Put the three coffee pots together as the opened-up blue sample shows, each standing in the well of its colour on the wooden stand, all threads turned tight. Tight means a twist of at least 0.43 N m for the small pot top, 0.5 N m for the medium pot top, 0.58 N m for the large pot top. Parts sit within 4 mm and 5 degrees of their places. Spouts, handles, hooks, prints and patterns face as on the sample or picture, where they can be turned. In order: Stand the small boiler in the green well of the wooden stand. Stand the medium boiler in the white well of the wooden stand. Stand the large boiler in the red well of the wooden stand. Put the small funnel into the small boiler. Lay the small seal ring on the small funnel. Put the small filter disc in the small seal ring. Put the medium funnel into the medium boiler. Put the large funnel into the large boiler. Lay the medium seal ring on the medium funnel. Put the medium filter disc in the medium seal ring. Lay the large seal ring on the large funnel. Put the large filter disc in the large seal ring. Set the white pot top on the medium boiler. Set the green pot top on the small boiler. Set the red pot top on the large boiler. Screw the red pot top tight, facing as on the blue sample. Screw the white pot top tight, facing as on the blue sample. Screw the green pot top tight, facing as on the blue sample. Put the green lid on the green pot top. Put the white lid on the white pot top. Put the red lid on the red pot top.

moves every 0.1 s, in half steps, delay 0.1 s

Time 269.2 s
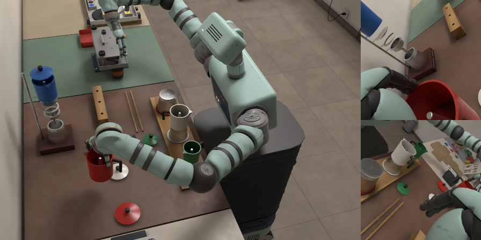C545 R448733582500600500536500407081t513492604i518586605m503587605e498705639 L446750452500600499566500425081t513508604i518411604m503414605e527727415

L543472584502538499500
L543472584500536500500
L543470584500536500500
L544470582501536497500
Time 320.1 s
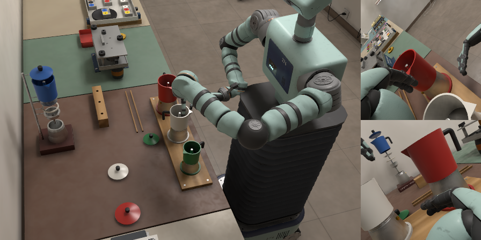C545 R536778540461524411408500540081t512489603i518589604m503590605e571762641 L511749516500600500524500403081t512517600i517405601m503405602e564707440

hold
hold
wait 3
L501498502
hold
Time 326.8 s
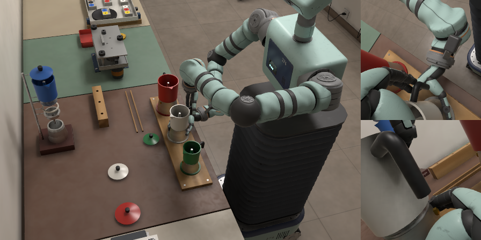C545 R511786516461524411408500540063t515504605i519579607m504580605e555766616 L524756514504590457510457411081t512517600i518401599m503405602e559695450

L509498422
L486498424i499501501m501502500
L464498433m501503500
L447498445498500501500
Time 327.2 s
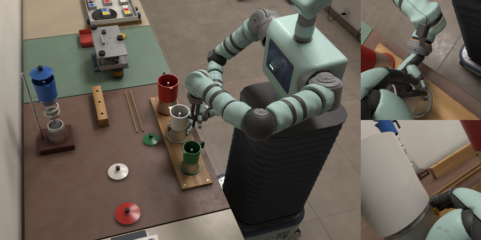C545 R511786516461524411409499540063t515504605i519579607m504580605e555766616 L527756497505590457510457410081t512517600i519404600m504402602e566694437

Rt498540491i498481501 L435498465m499504501
L427498483
L424498503m498503501
L427500522
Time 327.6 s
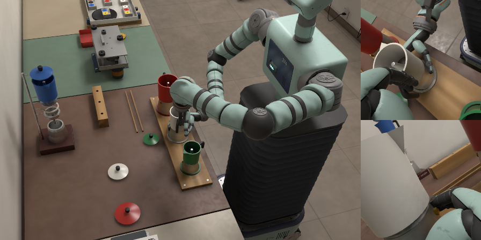C545 R512786516461524411409499540063t515505605i519579607m504580605e555766616 L513756489505590457510457410081t512517600i518405601m505405602e564695440

L437500543
L452498559m497500500
L473498570m498499500
L495500577m498498500
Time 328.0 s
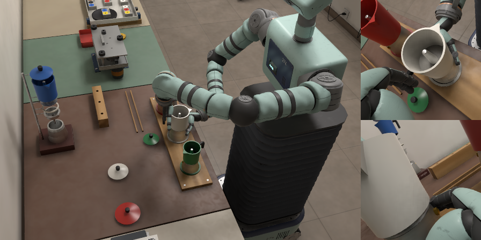C545 R511786516461524411409500540063t514505605i519579607m504580605e555766616 L499756498505590457509456411081t512517600i518405601m503408603e556697456

L519498576i500498499m500497500
L539498569m501498499
L558498551i500496498
L570498531i501496498
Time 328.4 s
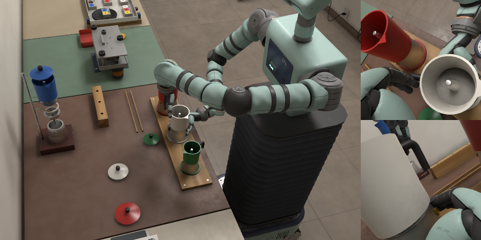C545 R511786516461524411409500540063t514504605i519579607m504580605e555766616 L502756514505590456510456411081t512517600i517407602m502405602e553697464

L576498514
L576498497
L574498476i502499499
Rt497540491m500483499 L565498456i502500500
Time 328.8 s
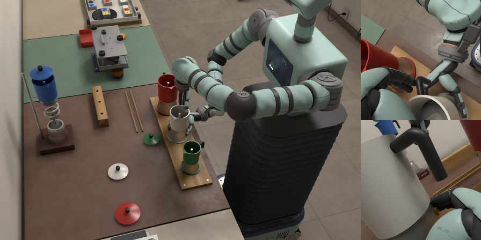C545 R512786516461524411409500540063t514504605i519579607m504580605e555766616 L518756518504590456510456411081t512517600i517403600m503404602e556695456

L547498439
L530500427i501503501
L505500423i500502501m501501501
L481498424m501503501
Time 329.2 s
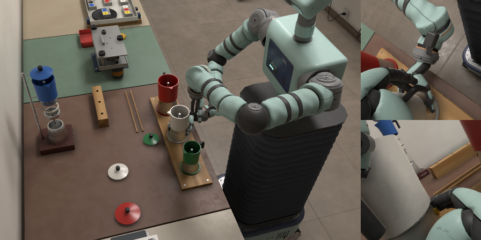C545 R512786516461524411409500540063t514505605i519579607m505580605e555766616 L528756505504590457510457411081t512517600i519403600m503402601e563695442

L460498434i499501501m501504502
L445498450
L433498470
L427498487m498504501
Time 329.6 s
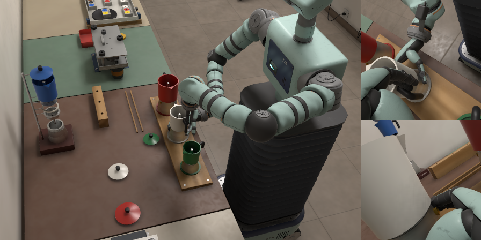C545 R512786516461524411409500541063t514505605i519579607m505580605e555766616 L520757491505590457510457410081t512517600i518405601m505403602e567695437

L426498507
L429500521
L449500528m497500500
L468494527t501498501i500503501m498501501
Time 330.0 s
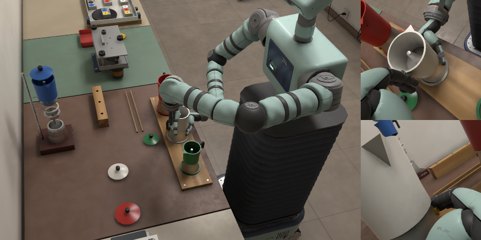C545 R512786516461524411409500541063t514505605i519579607m505580605e555766616 L504757491506590457509456410081t512517600i518405601m504407603e559696448

L488476513t501497501i500502501m499499500
L505460502501500502500t500487504i500508503m501503501
L516458509510498503500t500477504i500515504m501508501
Ri499482501 L523468526518494502500t500501500i500499500m501500500
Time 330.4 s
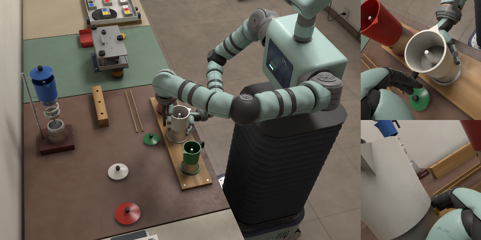C545 R512786516461524411409500540063t514505605i519579607m505580605e555766616 L500752495505590457510456411081t513513601i518408602m503408603e557694452

L528488545525492503500t500499501i500500501m500500501
L532506561529490504500t500512498i500492498m500495500
L531512559532490505500i500497499
L528512551533490507500
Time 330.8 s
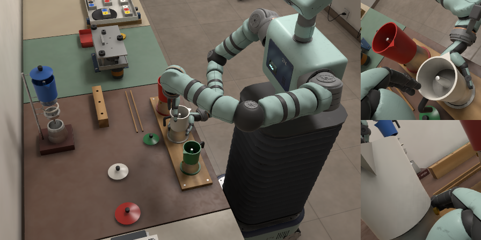C545 R512786516461524411409500540063t514505605i519579607m505580605e555766616 L506750505504596473516473405081t513508604i518411604m504410604e560697447

L524510540533490507500
L518506530530490506500
L511504517519494504500
hold
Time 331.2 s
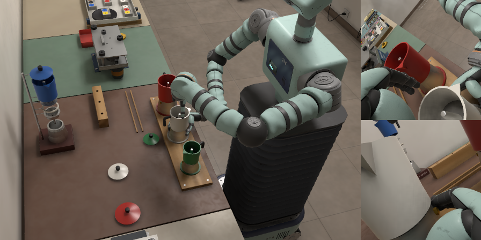C545 R512786516461524411409500540063t514505605i519579607m505580605e555766616 L511752515501600497524497403081t513513602i518408603m504408604e564707441

hold
hold
L502510499
L502524499
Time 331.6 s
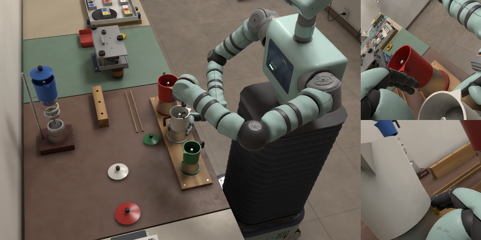C545 R512786516461524411409500540063t514505605i519579607m505580605e555766616 L511753516500600500525500403081t513513602i518408603m504408604e564708440

L500528500
L500526500t500496501i500503501m500504501
L503518501t500494502i500505502m500506501
L503510501t500495502i500504502
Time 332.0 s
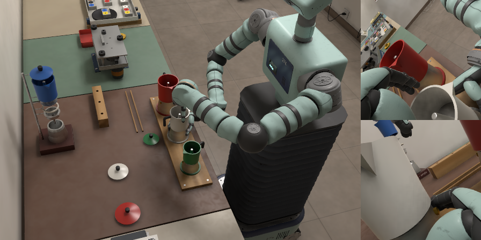C545 R512786516461524411409500540063t514505605i519579607m505580605e555766616 L511759516500600500525499403081t513513602i518409603m504408604e565712440

Lm500505500
L502502499i500502501m500505500
Lt500498500i500506500m500505500
L502500499t500494500i500505500m500506500
